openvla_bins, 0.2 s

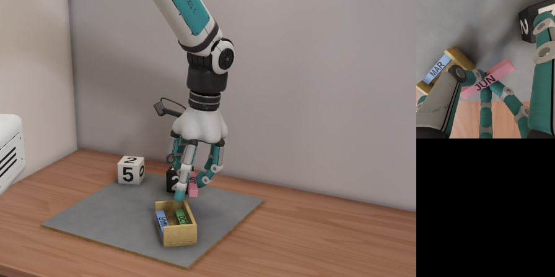R -29 79 1360, -13 93 33, 99 10 11, 13, tips 0 -15 146, 96 -31 142, 8 12 146, -8 12 146, -98 -32 141. Base. Camera 618, 1 -94 -34

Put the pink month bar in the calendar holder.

120 131 121 128 181 156 0 128 128 128 128 128 128 129 127 128 127 127 128 128 128 128 128 128 128
